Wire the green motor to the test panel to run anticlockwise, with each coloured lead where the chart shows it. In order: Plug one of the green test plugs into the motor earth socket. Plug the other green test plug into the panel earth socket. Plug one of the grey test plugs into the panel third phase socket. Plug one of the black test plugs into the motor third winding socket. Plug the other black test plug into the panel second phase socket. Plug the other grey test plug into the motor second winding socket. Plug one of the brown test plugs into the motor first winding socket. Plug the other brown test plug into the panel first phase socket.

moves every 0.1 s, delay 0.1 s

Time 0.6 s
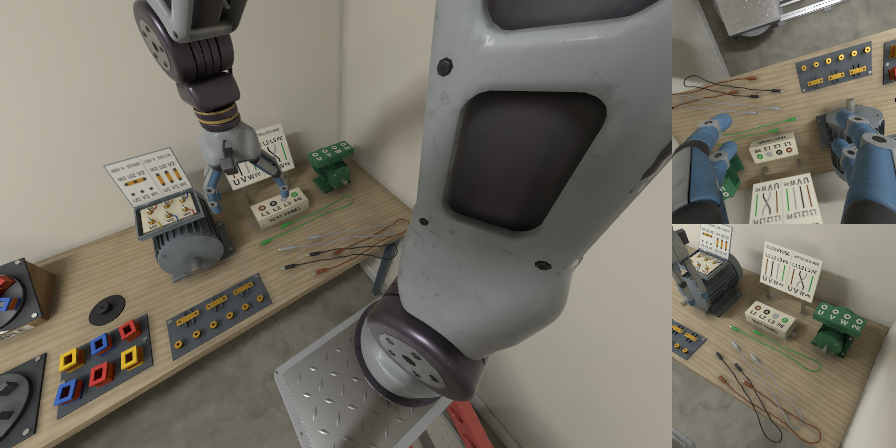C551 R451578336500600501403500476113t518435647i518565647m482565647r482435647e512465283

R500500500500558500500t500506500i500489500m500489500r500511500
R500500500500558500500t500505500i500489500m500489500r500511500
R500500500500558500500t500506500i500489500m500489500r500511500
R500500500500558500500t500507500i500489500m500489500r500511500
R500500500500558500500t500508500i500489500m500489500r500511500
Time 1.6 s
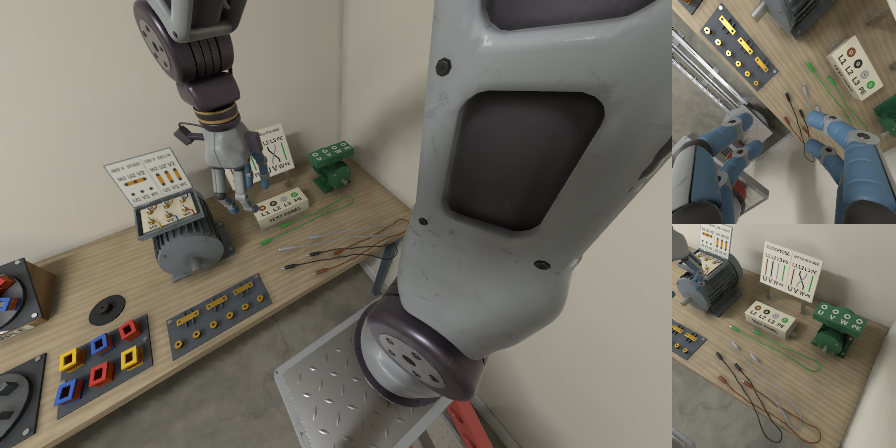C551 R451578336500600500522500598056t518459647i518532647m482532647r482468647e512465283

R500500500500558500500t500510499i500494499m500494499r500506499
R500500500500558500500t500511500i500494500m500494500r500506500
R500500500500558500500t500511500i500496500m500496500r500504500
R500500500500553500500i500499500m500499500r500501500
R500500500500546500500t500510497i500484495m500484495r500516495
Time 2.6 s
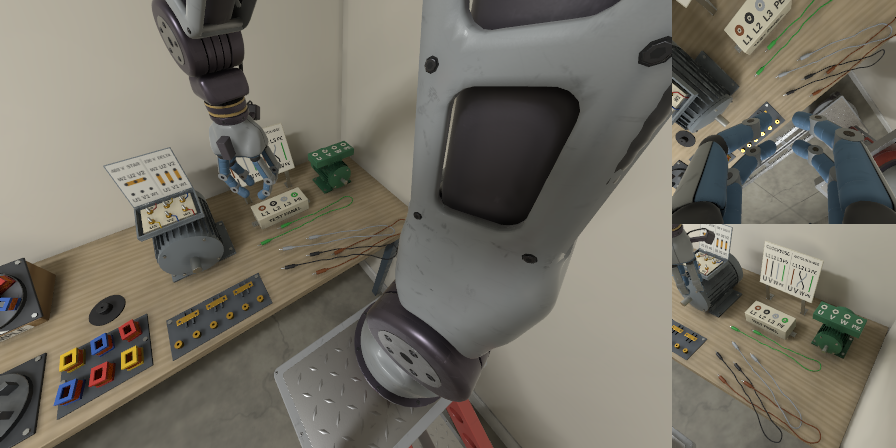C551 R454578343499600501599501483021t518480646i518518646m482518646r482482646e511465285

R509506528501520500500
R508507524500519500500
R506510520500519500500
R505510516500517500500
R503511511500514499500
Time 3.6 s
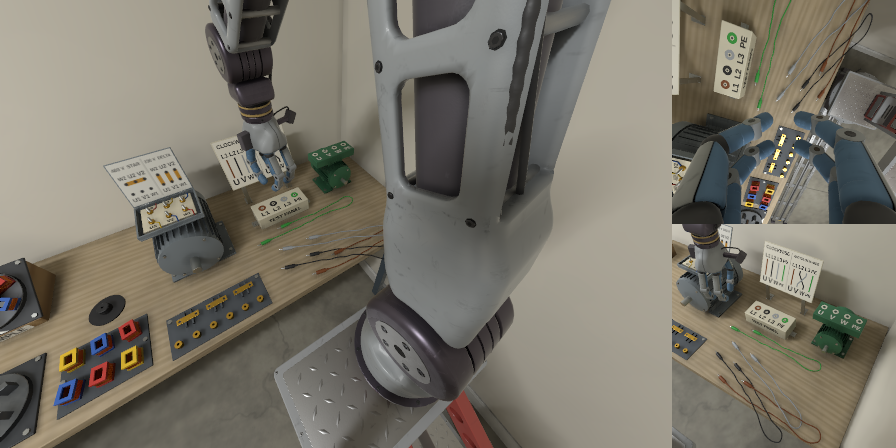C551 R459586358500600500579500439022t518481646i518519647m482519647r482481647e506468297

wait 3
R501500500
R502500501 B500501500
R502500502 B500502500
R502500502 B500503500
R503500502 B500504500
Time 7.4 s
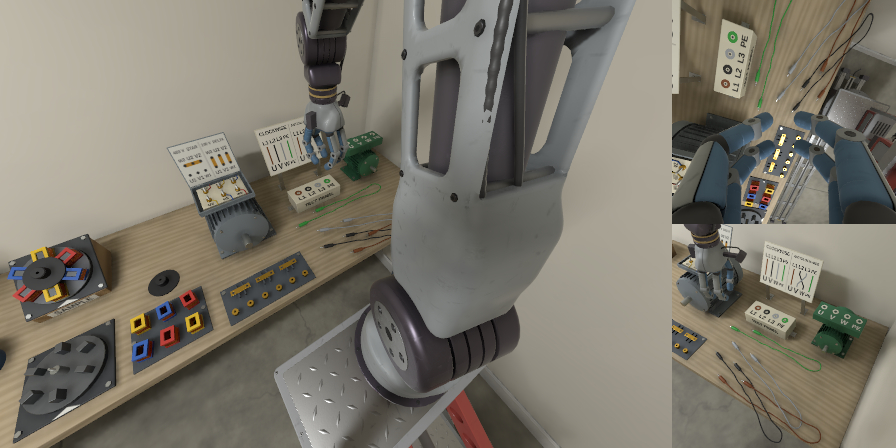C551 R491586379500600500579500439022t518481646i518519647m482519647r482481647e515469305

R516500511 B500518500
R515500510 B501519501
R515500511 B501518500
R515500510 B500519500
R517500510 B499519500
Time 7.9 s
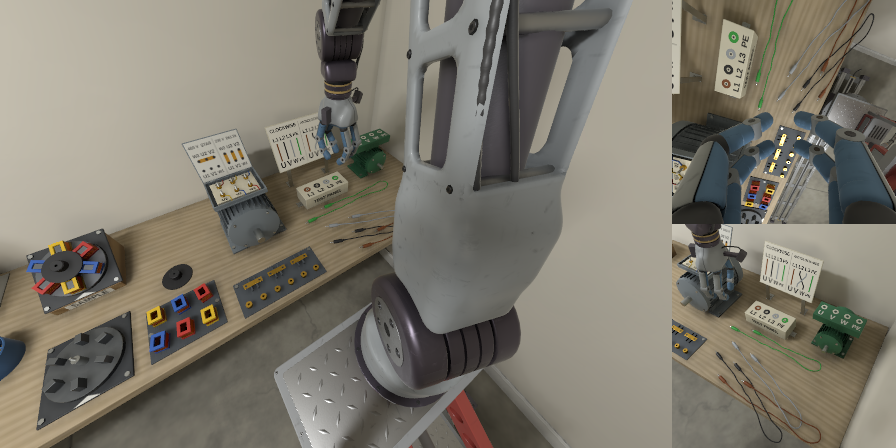C551 R499586384500600500579500439022t518481646i518519647m482519647r482481647e517470308

R516500510 B500519501
R516500510 B501519501
R515500511 B500518500
R515500511 B500519500
R516500511 B500518500
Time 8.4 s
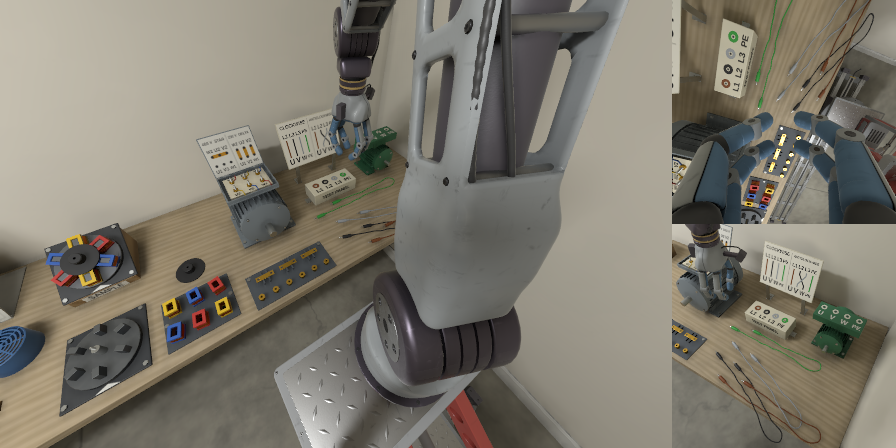C551 R507586389500600500579500439022t518481646i518519647m482519647r482481647e520471312

R515501510500500501500 B500519501
R516499509 B500518501
R514501511 B500518500
R516500510 B500518500
R515500510 B501518500
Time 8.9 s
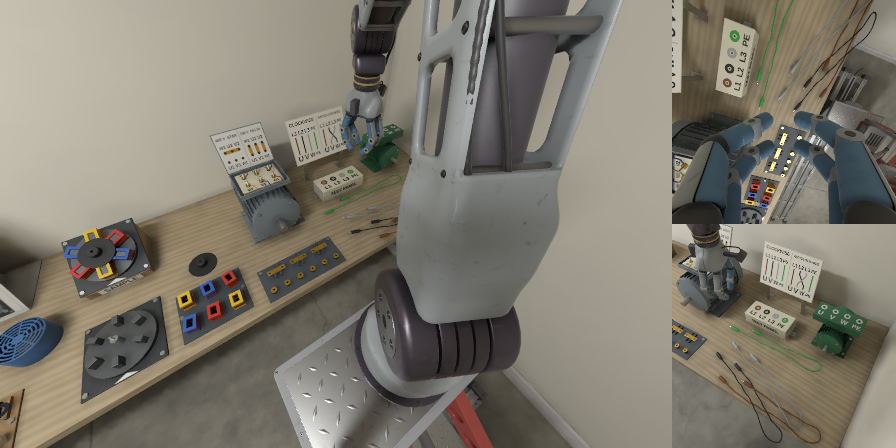C551 R515586395499600500579500439022t518481646i518519647m482519647r482481647e522473315

R514500510 B500518501
R514500510 B500517500
R514500509 B500517500
R514501510 B500516500
R514499508 B500516501
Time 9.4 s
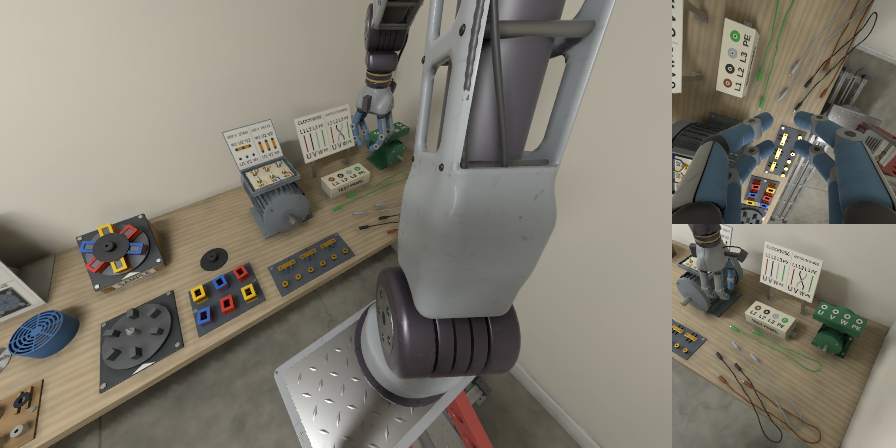C551 R522586399499600500579500439022t518481646i518519647m482519647r482481647e525474319

R513500510 B501516501
R513500508 B500516500
R513500508 B500515500
R513500508 B500514500
R511500509 B500514500
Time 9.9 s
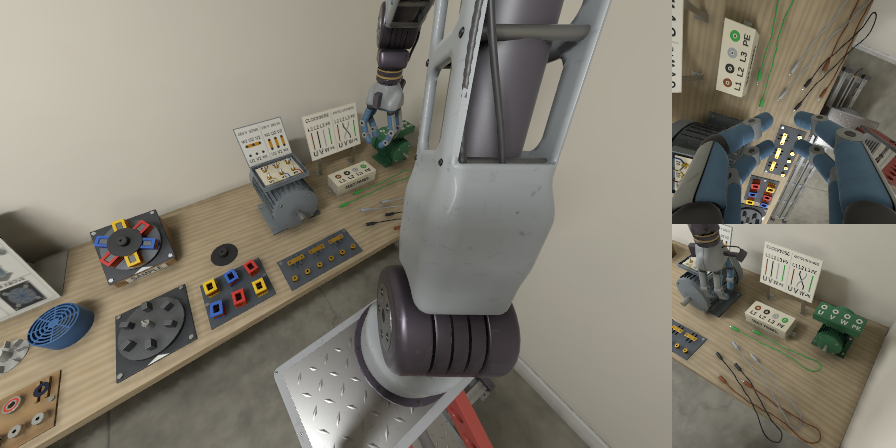C551 R529586404499600500579500439022t518481646i518519647m482519647r482481647e528476322

R511500507 B500514500
R511500507 B501513501
R511500507 B500512501
R510500507 B500512500
R510500506 B500512500
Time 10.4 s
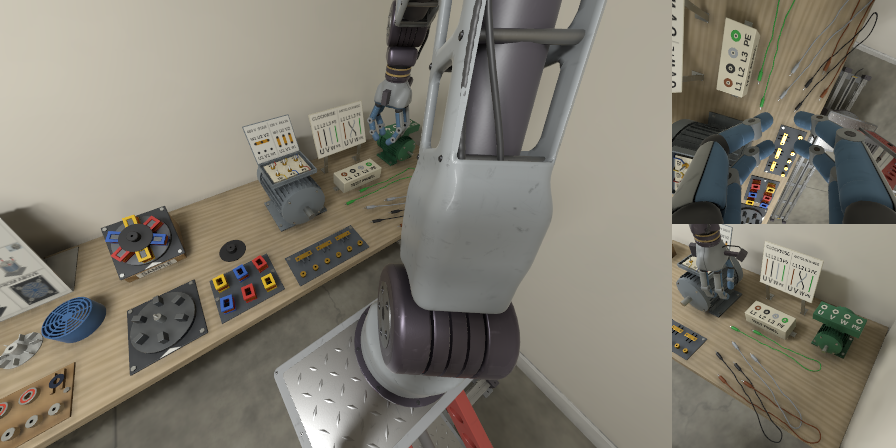C551 R535586408500600500579500439022t518481646i518519647m482519647r482481647e530478325

R509501506 B500511500
R509499505 B500510500
R508501506 B500510500
R507500505 B500509500
R507500505 B500509500
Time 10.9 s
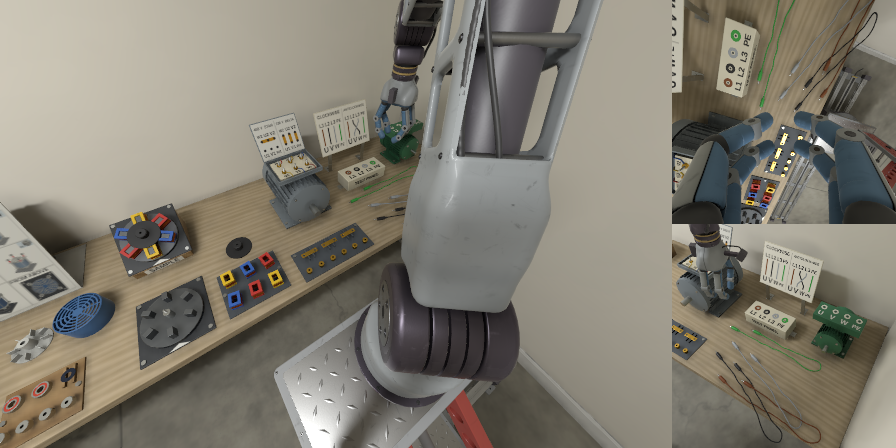C551 R539586410500600500579500439022t518481646i518519647m482519647r482481647e532479328

R506500505 B500508500
R506499504 B500507500
R506500504 B501506500
R505500503 B500506500
R504501503 B500505501
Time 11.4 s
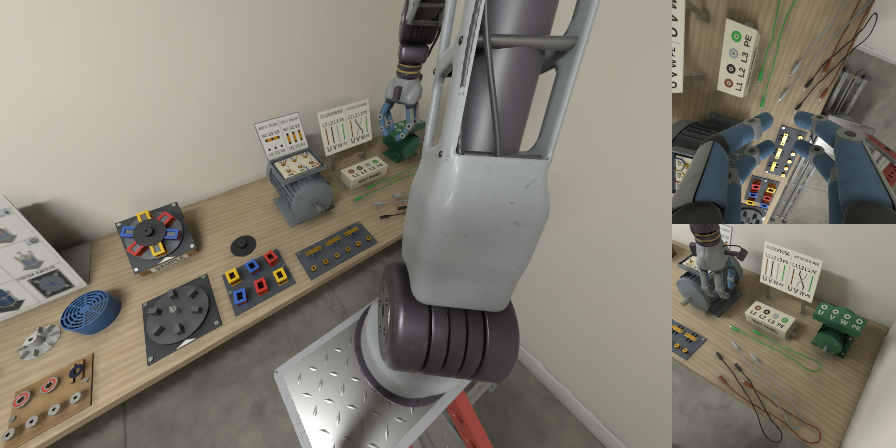C551 R543586413500600500579500439022t518481646i518519647m482519647r482481647e533480329

R504500502 B500504501
R503501503 B500504500
R503499501
R501500502 B500503500
hold
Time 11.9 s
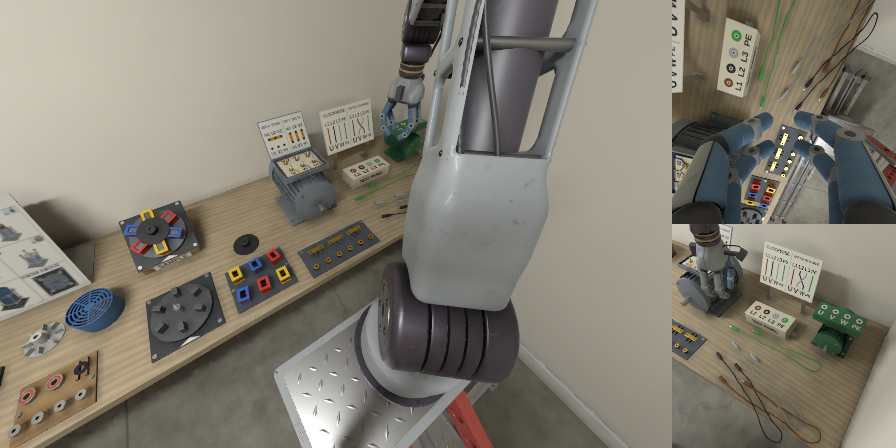C551 R544586414500600500579500439022t518481646i518519647m482519647r482481647e533481330

hold
R501500500
R501500500
hold
hold
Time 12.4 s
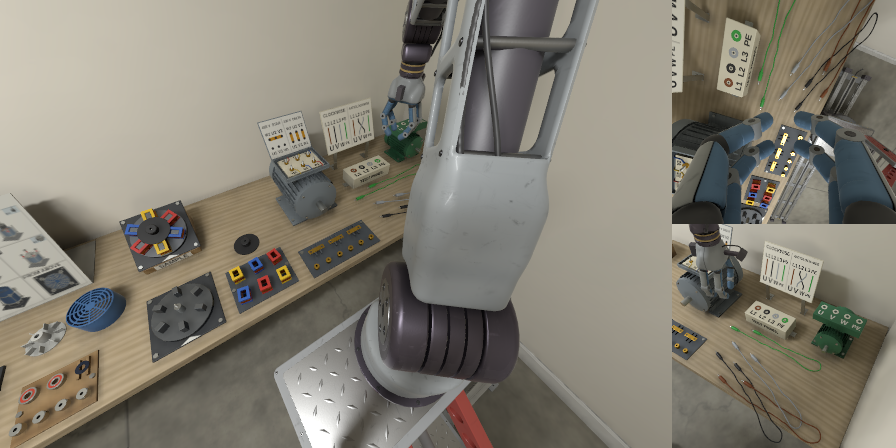C551 R544586414500600500579500439022t518481646i518519647m482519647r482481647e533481330

hold
R500501500
R499506501e498505502
R499513502e496511504
R498521503e495516505
R500524501e495518505
R500527500e496519505
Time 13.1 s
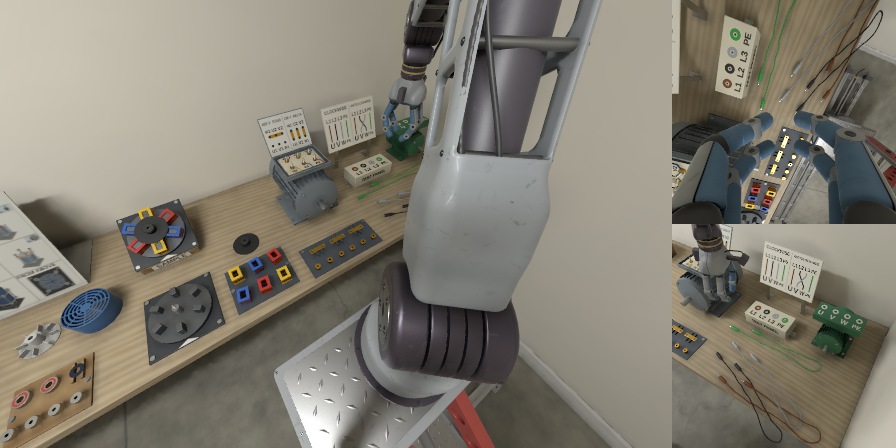C551 R546587412500600500579500439022t518481646i518519647m482519647r482481647e534481329

R500525500e496519504
R500523500e496518503
R500520500e496518502
R501521499e496518502
R501521499e497518502
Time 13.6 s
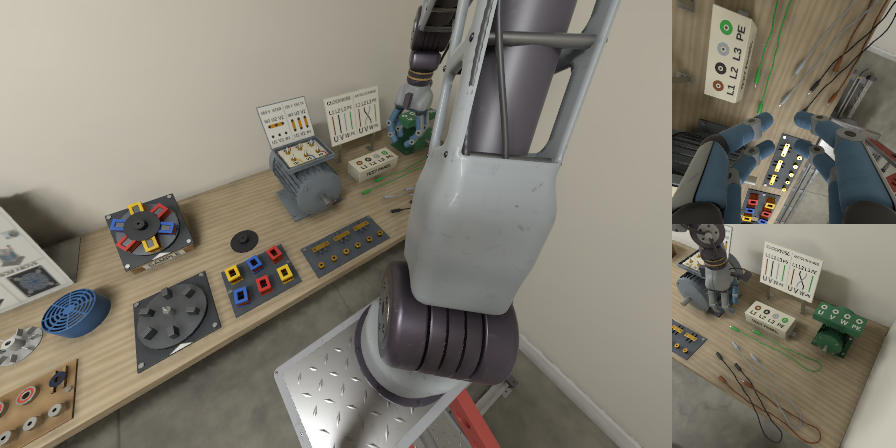C551 R549588407500600500579500439022t518481646i518519647m482519647r482481647e535479326

R501522499e497518502
R500520500e497518502
R500520499e497518501
R500521499e497518501
R501519499e497518500
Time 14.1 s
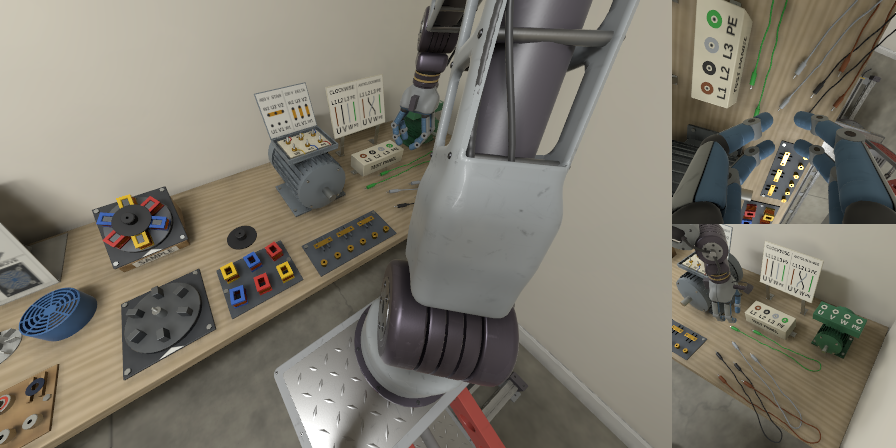C551 R552588403500600500579500439022t518481646i518519647m482519647r482481647e536477323

R501514499e497517498
R501506498
hold
hold
hold
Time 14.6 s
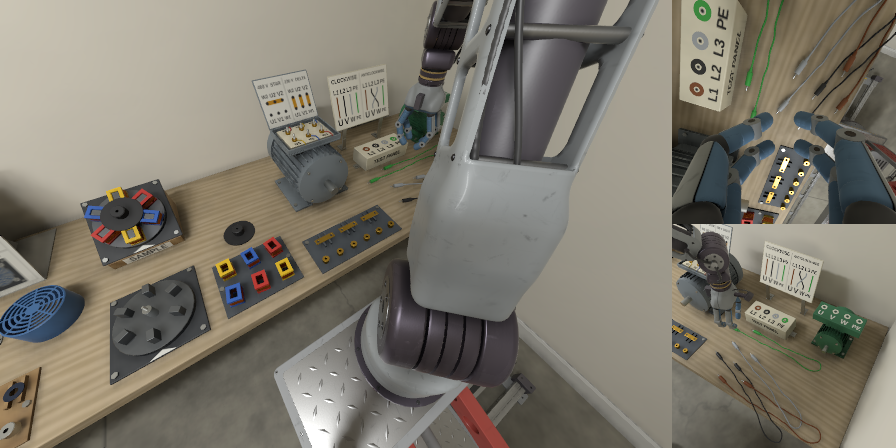C551 R553585400500600500579500439022t518481646i518519647m482519647r482481647e536476320

hold
R493506502500502500500
R486511503500505499500
R478517505500508499500
R474520506501512498500
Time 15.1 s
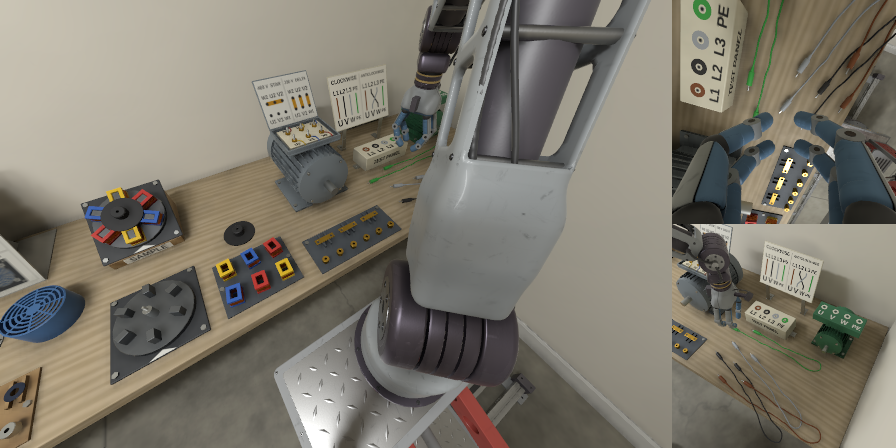C551 R551588401500600500577500437022t518481646i518519647m482519647r482481647e535476322

R469524507501515498500
R467524506502517498500
R470522506502514499500
R475519505502511500500
R483513503501506500500
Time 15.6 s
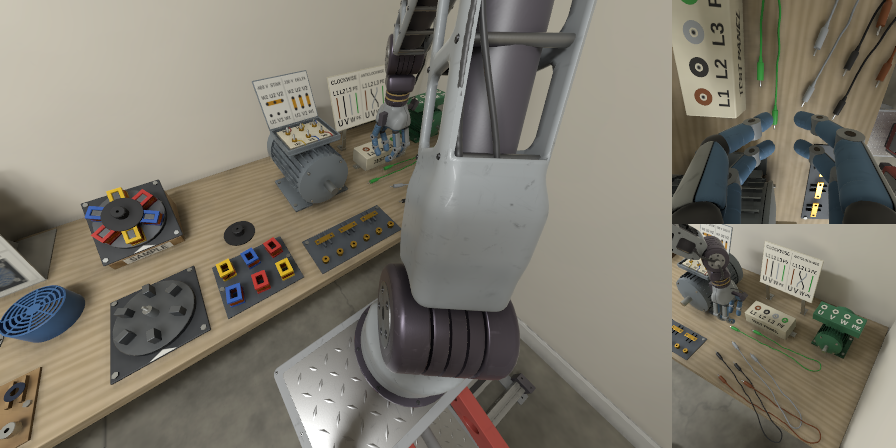C551 R536599404503600502560499420022t518481646i518519647m482519647r482481647e529480328

R490507502500503500500
R496503501500501500500
hold
hold
hold
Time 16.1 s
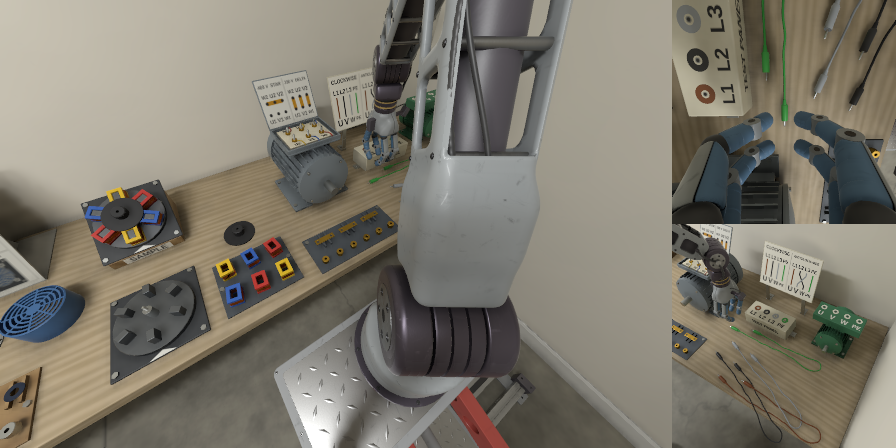C551 R531603406503600502555500416022t518481646i518519647m482519647r482481647e527481330

hold
R503508501
R505517503
R507530504500501500500
R507538504500502500500
R505537503
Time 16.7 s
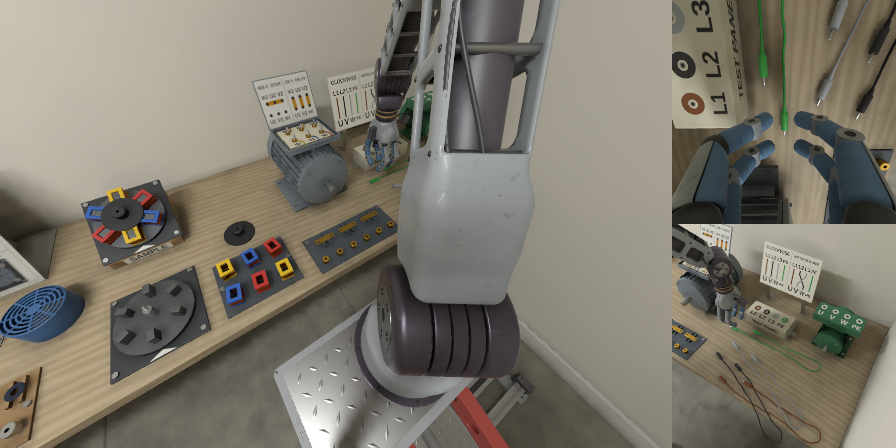C551 R533611407503600502554500416022t518481646i518519647m482519647r482481647e528484334

R503529502
R501521501
R501517500
R500511500
R500507500t500501500i500498500m500498500r500502500
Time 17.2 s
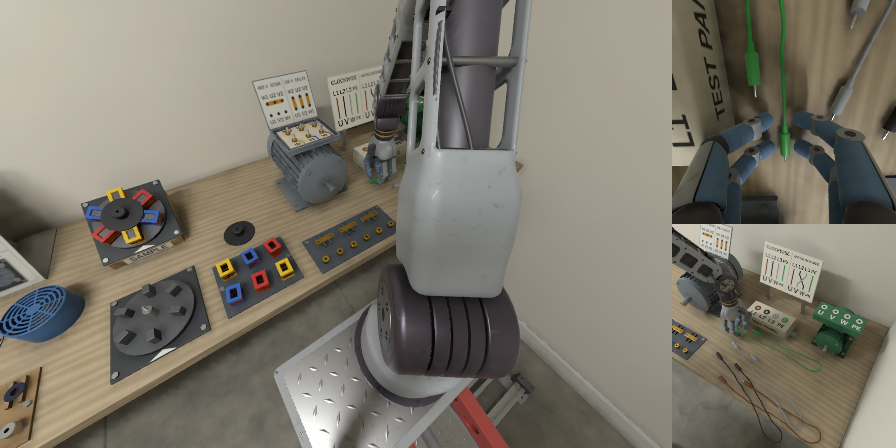C551 R534624407503600502553500415022t518481646i518519647m482519647r482481647e529491343

R500504500t500504500i500495500m500495500r500505500
Rt500504500i500495500
R500504500t500504500i500495500m500495500r500505500
Rt500504500i500495500m500495500r500505500
Rt500504500i500495500m500495500r500505500
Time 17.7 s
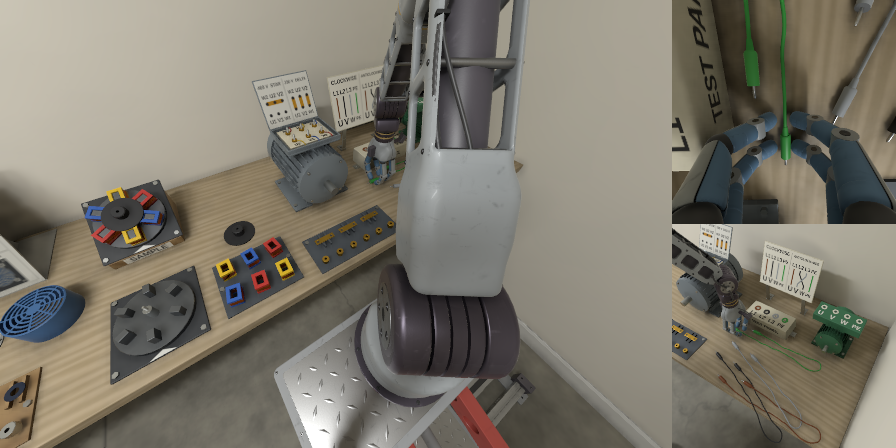C551 R534625408503600502553500415012t518486646i518514647m482515647r482484646e529492344

R500505499t500504500i500495500m500495500r500505500
R500506500t500504500i500494500m500495500r500505500
R500507500t500504500i500494500m500499500r500505500
Rt500504500i500494500m500500499r500499500
R501508499t500505500i500493499m500499500r500499500
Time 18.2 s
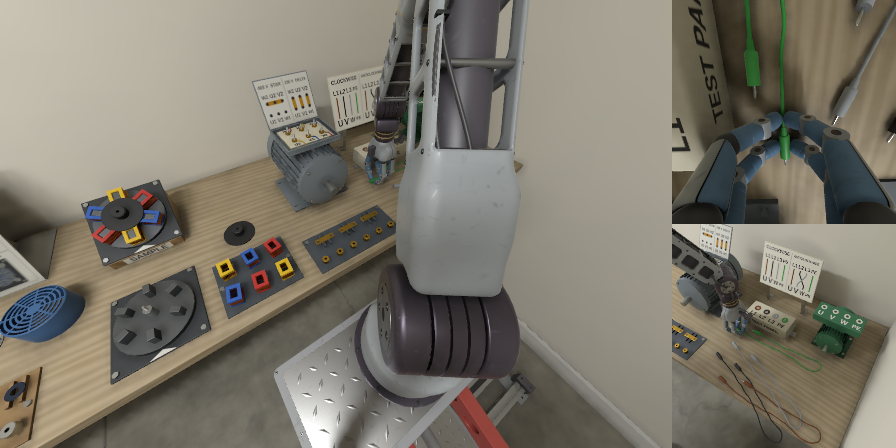C551 R534625408502600502553500415000t518491647i518507647m482514647r482488647e529492344

Rt500505500m500500501
Rt500502499i500497499m500499500r500501500
Rt500507497i500490496m500493498r500508498
Rt500511495i500484493m500487495r500514495
Rt500513494i500482491m500485494r500516494
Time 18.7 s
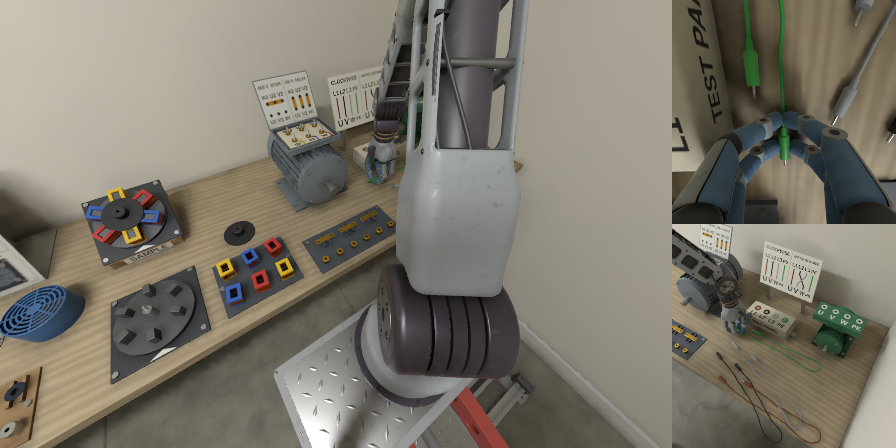C551 R534625408503600502553500415000t518492647i518506647m482513646r482488646e529492344

hold
hold
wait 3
R501501500501500500500
R502493500502501499500
R505481502504501499500t500510495i500484492m500487495r500513495
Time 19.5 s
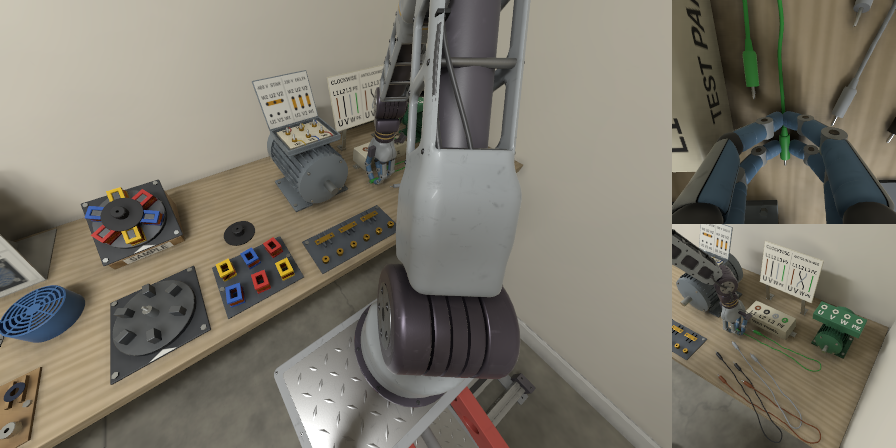C551 R534625407503600503553501415000t518494647i518505647m482512646r482489646e529492343

R509469506507501499500t500507497i500489495m500492497r500507497
R516461513511499498500
R521459519515497497500
R525460526517496495500t500507497
R527464530517496495500
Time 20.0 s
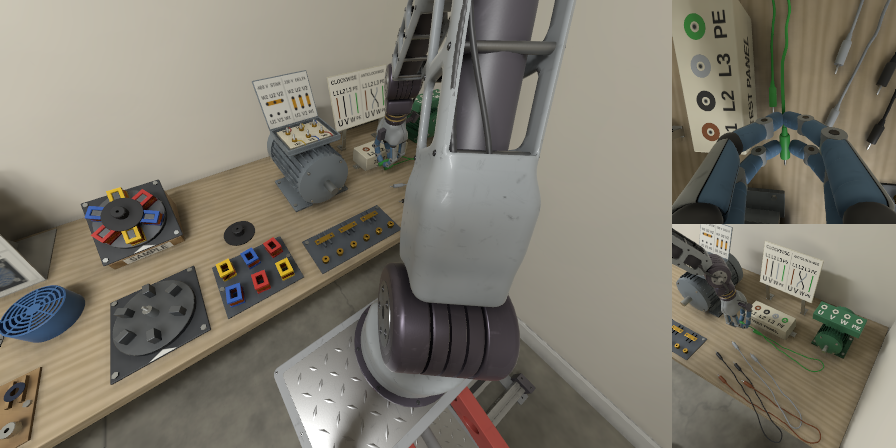C551 R542608414506598521555514417000t518493647i518505647m482512646r482489646e531483333

R528467534516496494500
R530470535516496494500
R530473537516495493500
R531475538516495493500
R530477539515495492500
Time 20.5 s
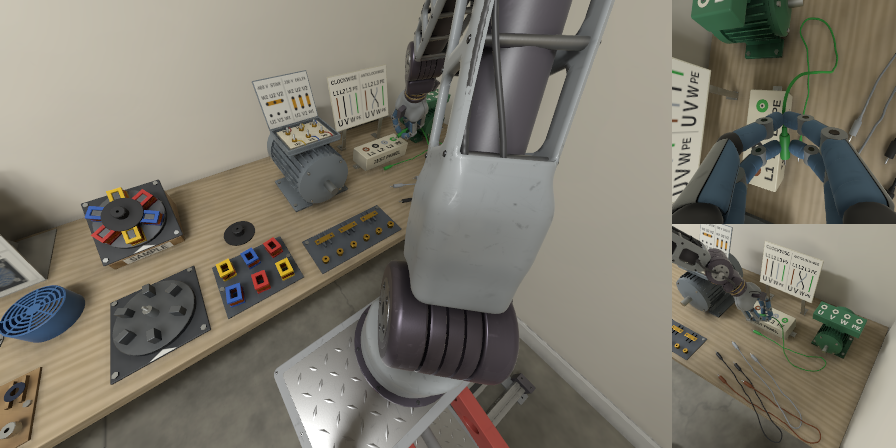C551 R557591432514587548563530428000t518493647i518505647m482512646r482489646e535480328

R531479539515495492500
R531480540515494492500
R532481541515494491500
R531483542515494490500
R531484542515493490500
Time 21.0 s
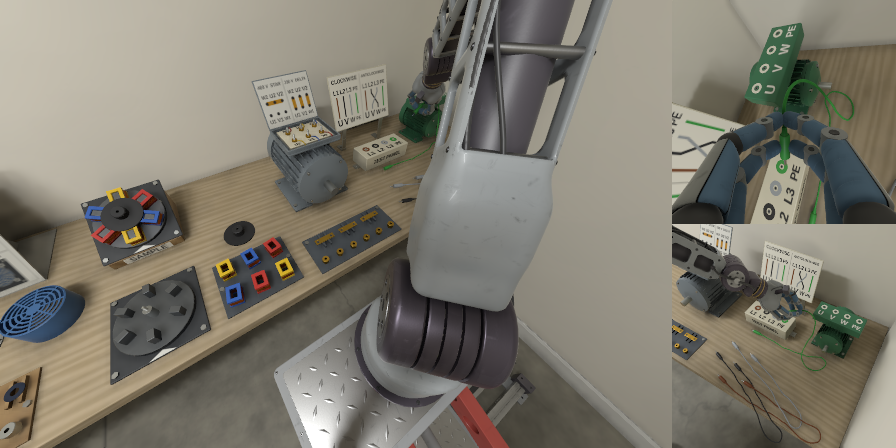C551 R573580454519569570574536444000t518493647i518505647m482512646r482489646e541484333

R531485541515492490500
R531487540515492490500
R528489538515492490500
R526491536515492489500
R523492534514491489500
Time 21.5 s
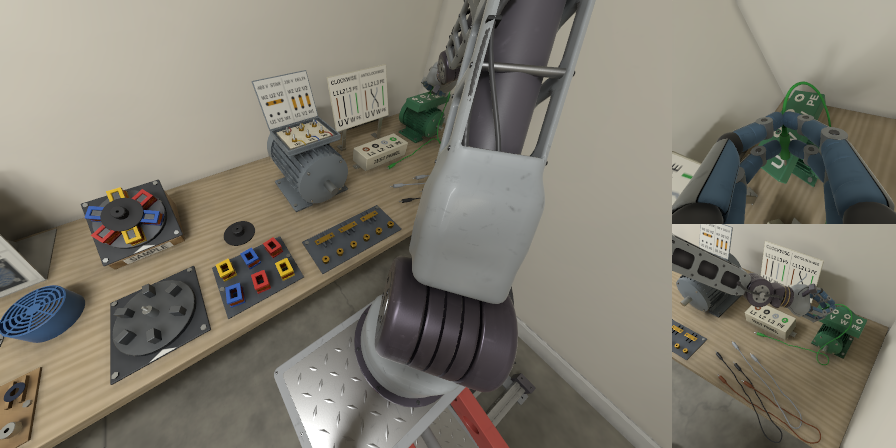C551 R587573474519545587587533464000t518493647i518505647m482512646r482489646e549494342

R522495531514491489500
R519496529514491489500
R517498526514491489500
R514500523513491489500
R512502520513490489500
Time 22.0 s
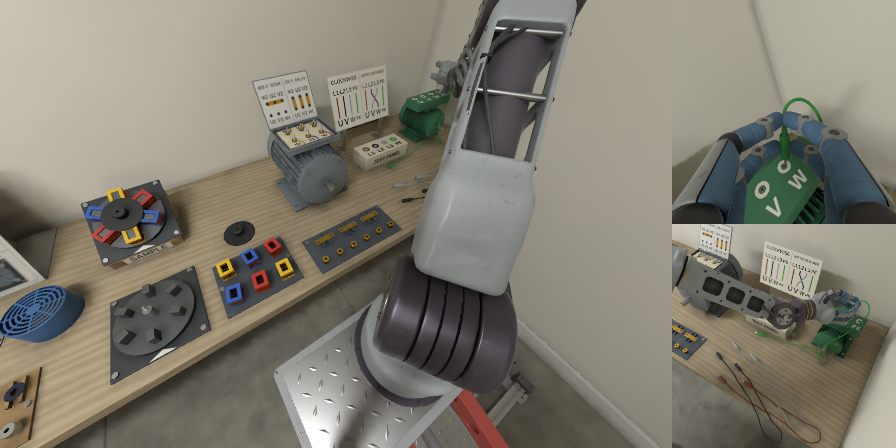C551 R597570490510520597597521485000t518493647i518505647m482512646r482489646e558508352

R510503517513490489500
R507505514513490489500
R504506509511492491500
R503506505508493493500
R501504502505496496500
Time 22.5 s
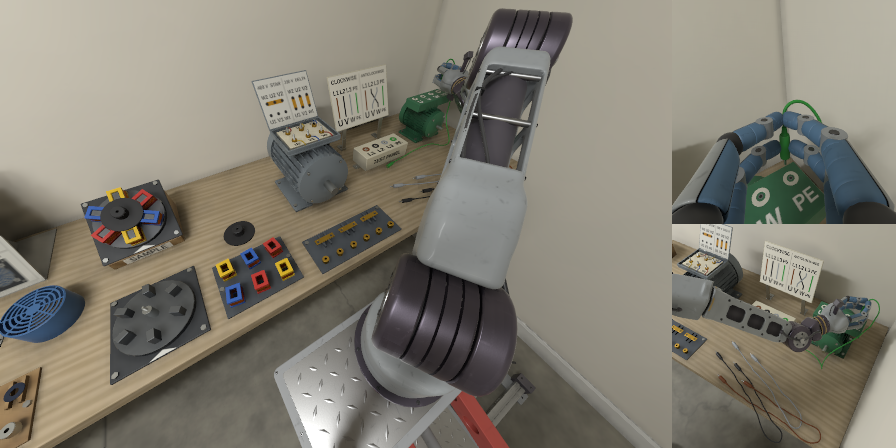C551 R601571497496500600600504504000t518493647i518505647m482512646r482489646e567525359

R500504501503498498500
R500502500501499499500
hold
hold
hold
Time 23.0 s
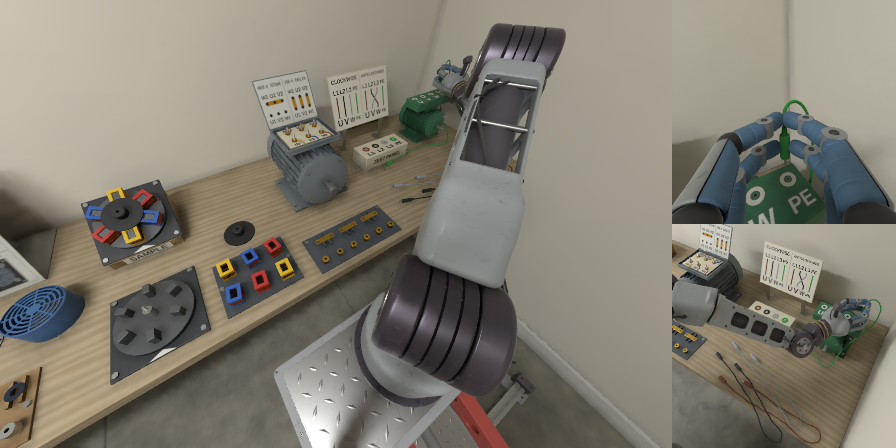C551 R601573497493497600600500507000t518493647i518505647m482512646r482489646e569530360

hold
R502503498
R503507497
R503510497499500500500
R501509499
R500508500
